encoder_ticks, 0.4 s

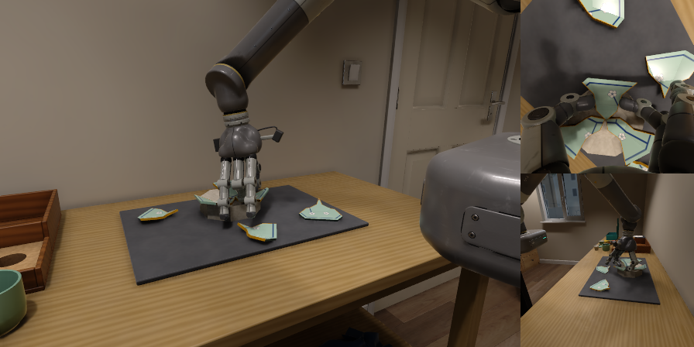R joints 27 54 38 92 -63 69 -114, 621 -42 50, -13 -12 -98, -57 82 -3, 37, tips 0 -31 158, 30 110 168, 0 29 161, -30 109 168. Torso joints 749. Base. Camera 58 429 299, 72 -64 -25, -67 -75 0
2359,2658,2478,3098,1331,2829,747,37,0,-31,158,30,110,168,0,29,161,-30,109,168,749,0,0,2048

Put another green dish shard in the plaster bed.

2359,2657,2478,3098,1331,2830,747,43,0,-35,158,30,110,169,0,33,161,-30,110,168,749,0,0,2048
